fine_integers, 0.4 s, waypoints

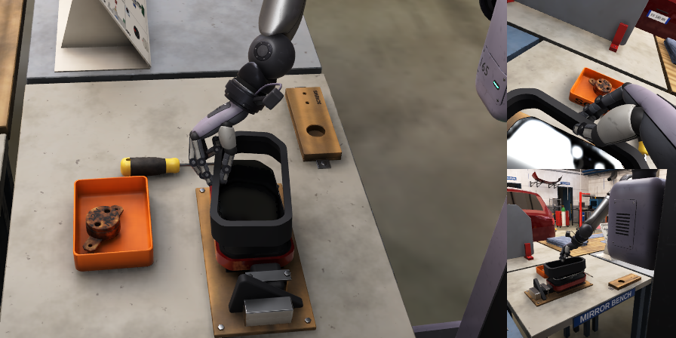R 512 -35 129, -2 50 -87, 98 -15 -11, 5, tips 15 28 105, 20 46 106, 6 46 105, -9 36 47. Base. Camera 665 871 969, -17 -73 -67, -98 18 6
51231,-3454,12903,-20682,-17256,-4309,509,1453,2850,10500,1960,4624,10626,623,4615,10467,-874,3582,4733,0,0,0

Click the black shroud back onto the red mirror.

51291,-3531,12836,-19679,-18158,-4633,0,1753,5150,9600,1775,3373,10118,501,3830,10080,-872,3585,4725,3,0,0
